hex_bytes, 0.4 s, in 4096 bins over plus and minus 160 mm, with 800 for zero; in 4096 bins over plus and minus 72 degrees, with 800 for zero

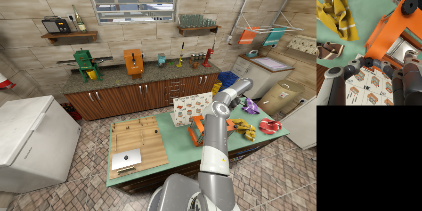R 581 695 605, -2 100 -2, -76 -3 -65, 19, tips 0 -23 175, 30 101 175, 0 19 177, -30 95 176. Base. Camera 934, 0 72 70, 100 0 0

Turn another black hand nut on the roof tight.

8007FF7E780181353AD0180077F81280081A7F380089781B80082D7E9800800800
